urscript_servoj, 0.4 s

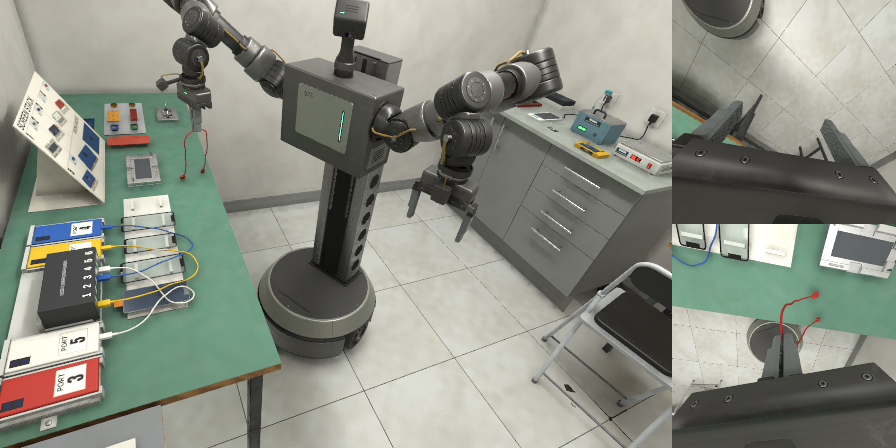R joints 139 36 -117 125 -71 34 2, 420 -252 235, 1 0 -100, -11 -99 0, 2. L joints -4 131 10 112 -76 39 122, 366 514 274, 0 0 -100, 0 100 0, 110. Torso joints 633. Base. Camera 1097 705 765, -68 -42 -60, -60 79 14
servoj([2.4307, 0.6326, -2.0456, 2.1844, -1.2348, 0.5855, 0.0309]) # right
rq_move(250) # right
servoj([-0.0714, 2.2801, 0.1754, 1.9553, -1.3298, 0.6756, 2.1316]) # left
rq_move(0) # left
set_torso([0.633])
set_base([0.000, 0.000, 0.0000])

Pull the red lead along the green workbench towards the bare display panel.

servoj([2.5099, 0.4462, -2.1757, 1.8394, -1.2227, 0.7519, -0.5124]) # right
rq_move(254) # right
servoj([-0.0713, 2.2801, 0.1750, 1.9544, -1.3300, 0.6762, 2.1304]) # left
